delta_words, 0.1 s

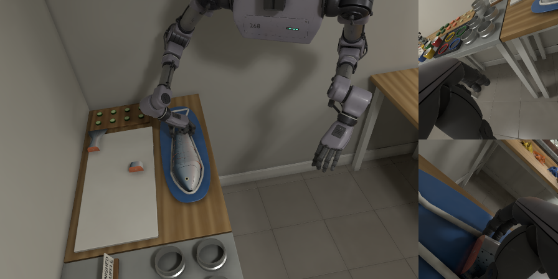R -199 994 1120, 0 100 -1, 98 0 19, 64, tips 15 3 125, 23 80 126, 5 82 125, -12 43 55, -28 40 51. L 347 878 826, 0 100 0, 72 0 69, 96, tips 15 12 123, 26 -105 124, 5 -106 125, -16 -106 122, -40 -102 103. Base. Camera 1027, -5 68 73, 100 8 0

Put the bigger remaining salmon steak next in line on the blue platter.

R right 0 open 19t500494500i501514500m500511500r500497507l501498505 L right 0 B500500500
